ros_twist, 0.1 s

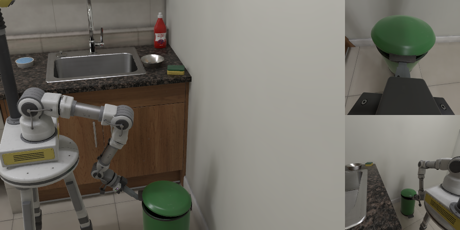R 417 -21 389, 70 -12 -71, -17 -99 0, 0. Camera 231 -1436 1685, 21 84 -50, 97 -24 1

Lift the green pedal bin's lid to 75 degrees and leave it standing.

twist: {linear: {x: 0.064, y: -0.011, z: 0.194}, angular: {x: 0.00, y: 0.18, z: 0.00}}
gripper: {position: 0.000}
